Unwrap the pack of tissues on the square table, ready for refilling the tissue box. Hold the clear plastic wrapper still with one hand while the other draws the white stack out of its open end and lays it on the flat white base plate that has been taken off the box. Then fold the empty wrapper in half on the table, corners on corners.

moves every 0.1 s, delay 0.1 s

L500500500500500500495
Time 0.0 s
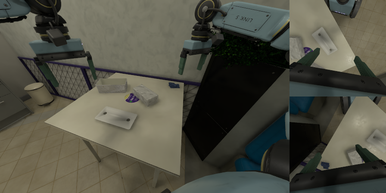C537 R554546360500600499410500456110e605510310 L438541329500600500410500457110e405500263

R494504504501499501500 L503503497500495500500
R485510511503498502500 L508507492499487499485
R474518519505497502500 L513511486498478498500
R466524526506497503500 L518515481497471498490
R462528529507496504500 L521518478497467497500
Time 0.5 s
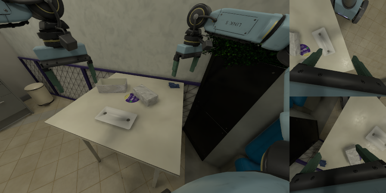C537 R544553368497600505412500453110e600509314 L443546323502600498426500432085e403499261

R461531529508496504500e476500517 L522520478497465497490e493497492
R461532529508496504500e475502516 L522522478498465496500e494495493
R462533528507496505500e475506517 L522523478498465496490
R463534528507496505500e475510517 L522524479498465496500
R464536528507496505500e474512516 L522525479499465496491
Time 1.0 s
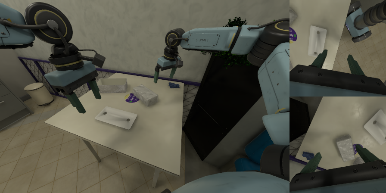C537 R524571383489598517415500447110e586512324 L455558312510599498482500402065e400498257

R464537527507496505500 L521527479500465496500
R465537526507497504500 L521528480500465496490
R469533523506497504500 L522529480500465496500
R476526518505497504500 L521531480501466496494
R486516511 L518527482502469496500
